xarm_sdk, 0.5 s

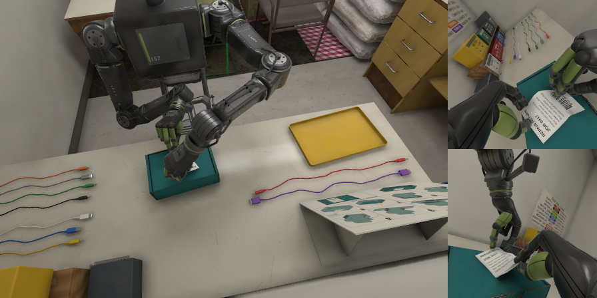R 442 -25 113, 77 -15 -62, 54 -38 76, 0, tips 14 42 123, 23 47 125, 8 50 125, -10 43 56, -21 41 51. L 529 -4 111, 0 -1 -100, -25 97 -1, 24, tips 15 -27 124, 23 -66 125, 6 -66 125, -10 -40 66, -21 -39 59. Base. Camera 870 105 755, -52 5 -85, 17 98 -5
right.set_servo_cartesian([442.1, -24.8, 112.9, 129.4, -12.1, 69.1])
right.set_gripper_position(0)
right.move_thumb(13.7, 41.7, 123.5)
right.move_index(22.7, 47.0, 124.6)
right.move_middle(8.2, 50.1, 125.5)
right.move_ring(-9.8, 43.0, 55.6)
right.move_little(-21.5, 41.4, 51.1)
left.set_servo_cartesian([529.3, -4.0, 111.5, -179.7, -0.3, -165.3])
left.set_gripper_position(210)
left.move_thumb(14.6, -27.5, 124.1)
left.move_index(23.3, -66.4, 125.4)
left.move_middle(5.9, -66.0, 125.2)
left.move_ring(-9.7, -40.3, 66.3)
left.move_little(-21.3, -39.4, 59.3)
base.move(0.0, 0.0, 0.0)

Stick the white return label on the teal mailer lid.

right.set_servo_cartesian([443.2, -25.3, 116.2, 129.4, -10.5, 71.0])
right.move_thumb(13.4, 40.1, 123.3)
right.move_index(22.7, 48.9, 124.6)
right.move_middle(7.1, 51.9, 125.4)
right.move_ring(-10.0, 43.2, 55.2)
right.move_little(-21.1, 41.4, 51.2)
left.set_servo_cartesian([530.0, -1.3, 116.3, -179.7, -0.3, -165.4])
left.set_gripper_position(208)
left.move_thumb(14.7, -27.7, 124.9)
left.move_index(24.3, -65.5, 125.4)
left.move_middle(5.9, -66.6, 125.8)
left.move_ring(-9.8, -40.3, 66.4)
left.move_little(-20.9, -39.5, 59.4)
